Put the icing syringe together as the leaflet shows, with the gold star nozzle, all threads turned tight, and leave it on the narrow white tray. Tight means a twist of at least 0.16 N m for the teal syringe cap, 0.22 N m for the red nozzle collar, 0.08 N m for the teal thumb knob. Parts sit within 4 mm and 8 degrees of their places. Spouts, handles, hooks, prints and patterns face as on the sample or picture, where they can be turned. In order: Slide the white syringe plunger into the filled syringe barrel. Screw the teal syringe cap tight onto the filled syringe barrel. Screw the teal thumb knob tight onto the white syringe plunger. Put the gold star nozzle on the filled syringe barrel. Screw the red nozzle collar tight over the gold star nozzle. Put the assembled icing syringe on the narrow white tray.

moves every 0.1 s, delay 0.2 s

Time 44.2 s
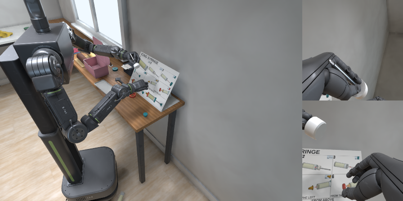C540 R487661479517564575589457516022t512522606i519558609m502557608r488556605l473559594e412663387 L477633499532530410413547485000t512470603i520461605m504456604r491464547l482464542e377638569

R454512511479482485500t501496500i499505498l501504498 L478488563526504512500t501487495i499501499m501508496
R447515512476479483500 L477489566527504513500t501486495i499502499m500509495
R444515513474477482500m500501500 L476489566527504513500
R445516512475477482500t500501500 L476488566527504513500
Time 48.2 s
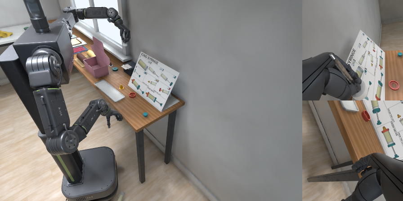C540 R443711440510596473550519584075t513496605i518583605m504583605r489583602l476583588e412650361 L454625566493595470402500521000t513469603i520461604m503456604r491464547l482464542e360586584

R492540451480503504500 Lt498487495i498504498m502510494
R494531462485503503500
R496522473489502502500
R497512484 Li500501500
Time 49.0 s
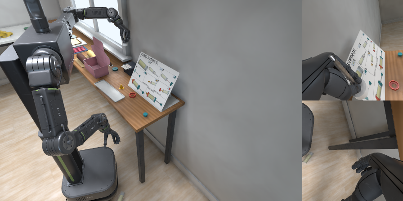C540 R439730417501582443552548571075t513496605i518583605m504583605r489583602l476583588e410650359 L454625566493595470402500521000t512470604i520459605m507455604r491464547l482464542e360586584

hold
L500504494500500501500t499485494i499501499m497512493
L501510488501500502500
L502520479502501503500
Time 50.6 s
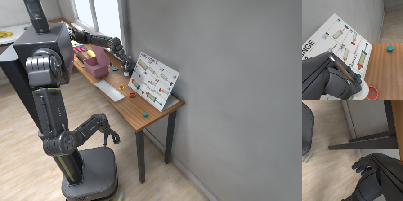C540 R439730417501582443552548571075t513496605i518583605m504583605r489583602l476583588e411649359 L458665523491597476401493511000t513469604i519461605m507455604r491464547l482464542e375624578

L502556446500482494500t500485494m503507496
L501553453500482494500
L500549460500484495500
L500543471500488496500t499485495m501510495
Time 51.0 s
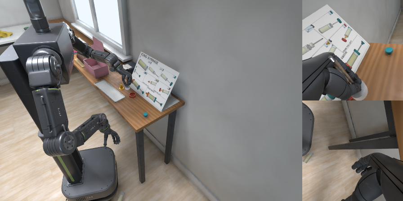C540 R439730417501582443552548571075t513496605i518583605m504583605r489583602l476583588e411649359 L460683505501597475400499493000t513469604i519461604m503457604r491464547l482464542e377643564

L500538481500491498500
L499536490
L499534496500497499500
L499530499
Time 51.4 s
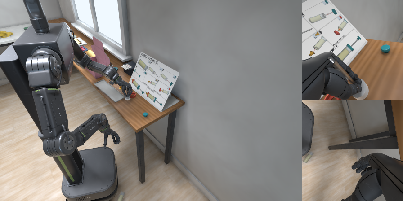C540 R439730416501582443552548571075t513496605i518583605m504583605r489583602l476583588e411649359 L461697495508597475402503480000t513470604i519461604m508456605r491464547l482464542e374656549

L499525500
L498516500
hold
hold
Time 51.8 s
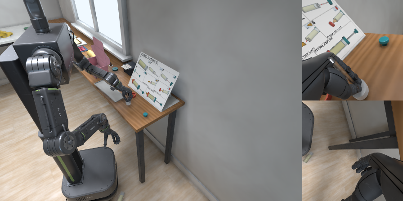C540 R439730417501582443552548571075t513496605i518583605m504583605r489583602l476583588e411650359 L461707495509597475402504478000t513470604i519461604m508456605r491464547l482464542e372658545

hold
hold
hold
hold
L500499502t500484494i499503499m497511494
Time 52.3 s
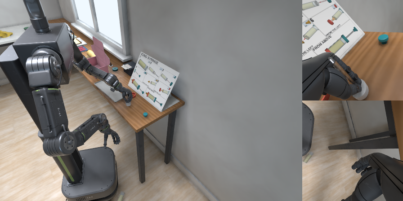C540 R439730416501582443552548571075t513496605i518583605m504583605r489583602l476583588e411650359 L461708495509597476403504478000t513470604i519461604m507456605r491464547l482464542e372659544

hold
hold
Lt499487495i500502499m498509495
Lt499489496i500501499m499507496
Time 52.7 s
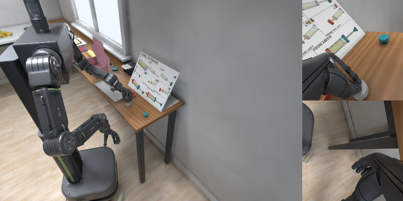C540 R439730416501582443552548571075t513496605i518583605m504583605r489583602l476583588e411649359 L461708495509597476403504478000t513470604i519461604m506456605r491464547l482464542e372658544

hold
hold
L499501500500500501500t499488495
L499503500500500502500
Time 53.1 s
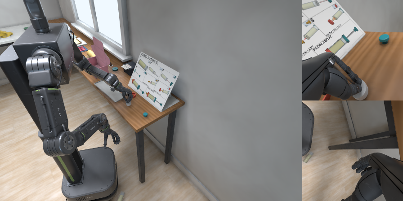C540 R439730416501582443552548571075t513496605i518583605m504583605r489583602l476583588e411649359 L461708495509597476403504478000t513471604i520462604m506456604r491464547l482464542e372658544

L500504500500500503500t499487495m498508496
L500504500500500503500
hold
L499501500t499490497m500505497
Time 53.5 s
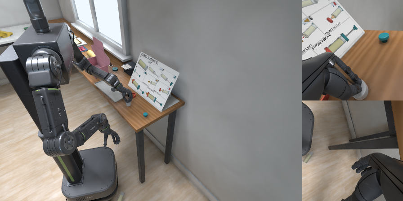C540 R439730416501582443552548571075t513496605i518583605m504583605r489583602l476583588e411649359 L461709495507597476402501478000t513471604i519462604m505457604r491464547l482464542e373658544

R499499500 Lt500497499m501502499
L499500500t500501500i500499500m500499500
Lt500501500i500498501m500498500
Lt500501500i500497501m500498500
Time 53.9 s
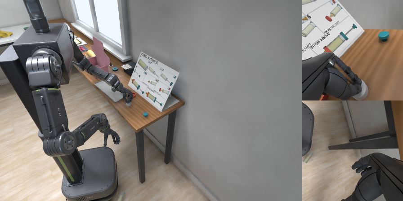C540 R439730416501582443552548571075t513496605i518583605m504583605r489583602l476583588e411649359 L461710495506597476402500478000t513472604i519462604m505457604r491464547l482464542e374658544

Lt500502500i501496501m500497500
Lt500505500i501492501m500494500r500501501l500501501
Lt500511500i501480501m500488501r500501504l501502502
Lt500509500i501484501m500488501r500501503l500501503
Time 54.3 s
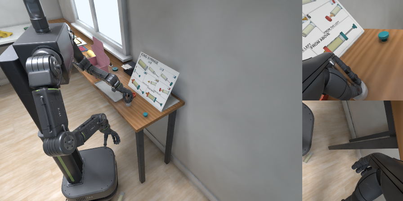C540 R439730416501582443552548571075t513496605i518583605m504583605r489583602l476583588e411649359 L461710495506597476402500478004t513474604i519461604m505454604r491464547l482465542e374659544

Lt500504500i500486500r500501506l501502504
Lt500499500i500493499r500501504l500501505
Lr500501504
Lm501500500r500500502
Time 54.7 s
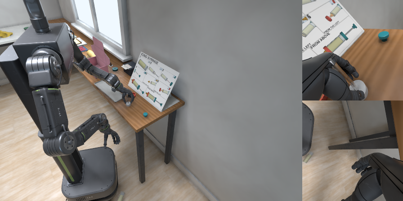C540 R439730417501582443552548571075t513496605i518583605m504583605r489583602l476583588e411649359 L461710495506597476402500478027t512483604i520444606m505442605r492466551l482466546e374659544

Ll500500501
L499499500
L499494502
L498488503
L498480505
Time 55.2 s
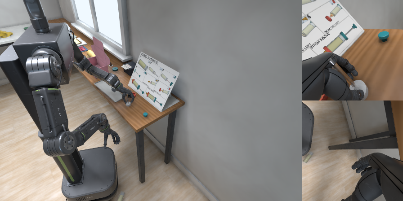C540 R439730417501582443552548571075t513496605i518583605m504583605r489583602l476583588e411649359 L461710495506597476402500478028t513481604i520441605m506441605r492466555l482467550e374659544

L497474506
L497464509
L497455510e504488519
L497449512e506486522
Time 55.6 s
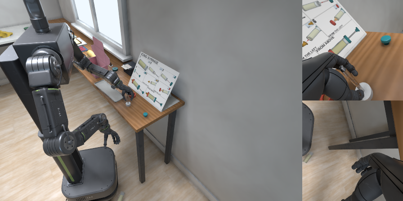C540 R439730416501582443552548571075t513496605i518583605m504583605r489583602l476583588e411649359 L461703497506597476402500478028t513481604i520441605m506441605r492466555l482467550e373657546

L496448516500501499500
L492454530499505496500
L488463544497509492500
L480473559495513489500
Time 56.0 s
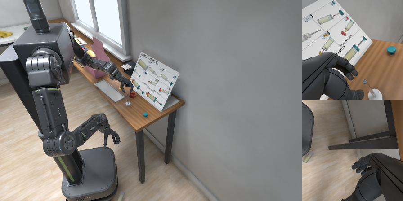C540 R439730417501582443552548571075t513496605i518583605m504583605r489583602l476583588e411650359 L460688501506597476402501478028t513481604i520441605m506441605r492466555l482467550e374653552

L472481567493515489500
L463485569491515492500
L458486565489513495500
L460486552489510498500
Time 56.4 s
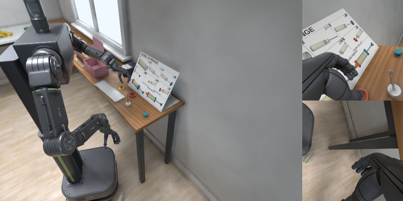C540 R439730417501582443552548571075t513496605i518583605m504583605r489583602l476583588e411650359 L454679519513594469401511491028t513481604i520441605m506441605r492466555l482467550e364636570

L466486536489507500500
L470488524490505502500
Re499500500 L470489518491504504500e502448503
L461485519489502505500e489453498
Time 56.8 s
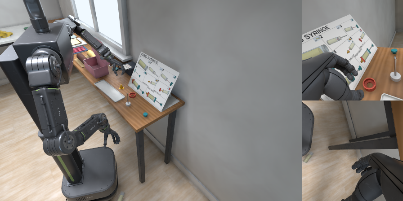C540 R439730417501582443552548571075t513496605i518583605m504583605r489583602l476583588e411650359 L443676535512590458401513500028t513481604i520441605m506441605r492466555l482467550e358601583

L447478519484500507500
L440472513481498508500
L442470505481496508500
L455472499484495506500
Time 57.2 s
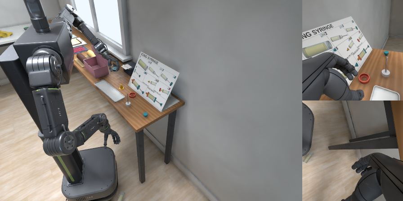C540 R439730417501582443552548571075t513496605i518583605m504583605r489583602l476583588e411650359 L429670542506583445400508502028t513481604i520441605m506441605r492466555l482467550e357584584

L468478496487496504500
L480486496491498503500
L489493497495499502500
hold
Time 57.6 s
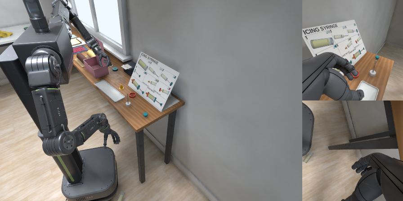C540 R439730417502582443552548571075t513496605i518583605m504583605r489583602l476583588e411650359 L416662542504574432400502496028t513481604i520441605m506441605r492466555l482467550e352570580

hold
hold
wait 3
L500500498
hold
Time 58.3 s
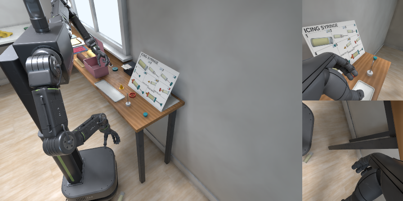C540 R439730417501582443552548571075t513496605i518583605m504583605r489583602l476583588e411650359 L413660541503571429400500495028t513481604i520441605m506441605r492466555l482467550e351567579

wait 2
L499499498 B499500500
B492500500
B479500500
B465500500
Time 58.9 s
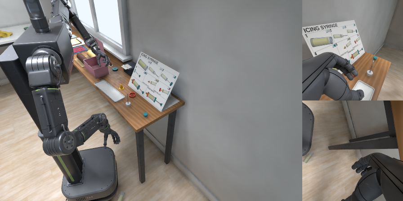C540 R439730417501582443552548571075t513496605i518583605m504583605r489583602l476583588e411650359 L413660541503571429400500495028t513481604i520441605m506441605r492466555l482467550e351568579

B453500500
B444500500
B437500500
B435500500
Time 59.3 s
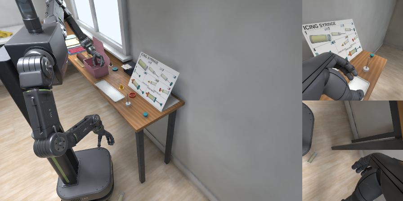C540 R428730414501582443551548571075t513496605i518583605m504583605r489583602l476583588e398649356 L402660538503571429400499495028t513481604i520441605m506441605r492466555l482467550e339567576

B437500499
B443500499
B451500500
B462500500
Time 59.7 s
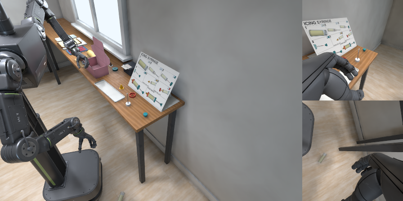C540 R401729408502582443552548571075t513496605i518583605m504583605r489583602l476583588e373650351 L375660532503571429400500495028t513481604i520441605m506441605r492466555l482467550e314568570

B475500500
hold
hold
hold
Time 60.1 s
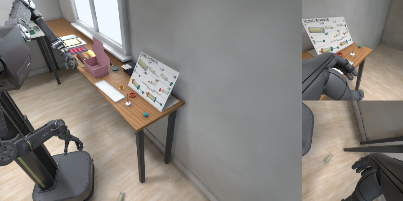C540 R384729404502582443552547571075t513496605i518583605m504583605r489583602l476583588e357650347 L358660528504571429400500495028t513481604i520441605m506441605r492466555l482467550e298568567

R506500501501502499500i500499500l501499501 B499500500
R507498502502505497500
R513496506505509495500l501500500
R522495509507514493500l500501500
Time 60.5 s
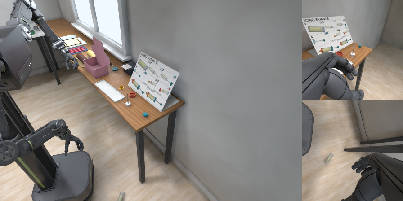C540 R386730404501582443552548571075t513496605i518583605m504583605r489583602l476583588e356650347 L360660529503571429400499495028t513481604i520441605m506441605r492466555l482467550e297568567

R535495513509519492500
R544493516511524490500
R551491517513528489500
R553490517515532488500
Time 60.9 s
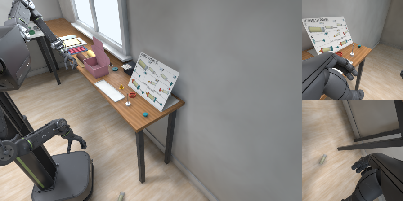C540 R391728407499586449564540566074t513496605i518582605m504583605r489583602l477583588e356651349 L358660528503571429400500495028t513481604i520441605m506441605r492466555l482467550e297568567

R554489515516534489500
R553489512517536490500
R552490510517537491500e506512525
R550491507517537492500
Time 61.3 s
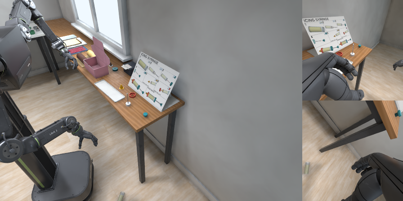C540 R408726413495593463586522545074t513496605i518582605m504583605r489583602l477582589e357655355 L359660528503571429400500495028t513481604i520441605m506441605r492466555l482467550e297568567

R545492505516535494500
R539494503515532495500
R531495502512527497500
R524497501510522498500
